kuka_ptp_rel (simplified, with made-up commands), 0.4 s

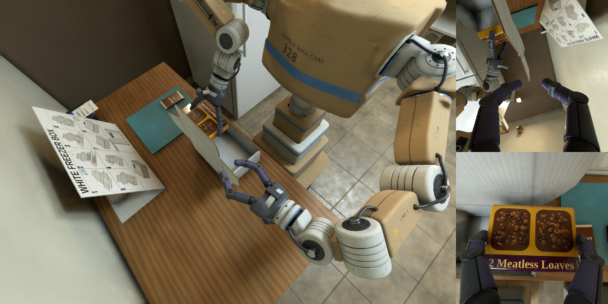R joints 120 12 -116 124 -71 -21 -70, 438 -149 949, 57 -1 -82, -1 -100 1, 126, tips 0 -80 142, 0 81 142. L joints 76 32 -47 55 -70 44 -70, 530 121 1104, 8 -99 -12, 97 5 26, 34, tips 0 25 146, 0 -25 146. Torso joints 468. Base. Camera 634 282 1574, -25 -39 -89, -75 66 -8

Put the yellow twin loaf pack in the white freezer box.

R: PTP_REL {A1 0.87, A2 -16.02, A3 0.47, A4 -13.31, A5 1.87, A6 6.32, A7 3.37}
L: PTP_REL {A1 -0.01, A2 -0.07, A3 0.02, A4 0.03, A5 0.04, A6 -0.10, A7 0.05}
L: GRIP(34.1)
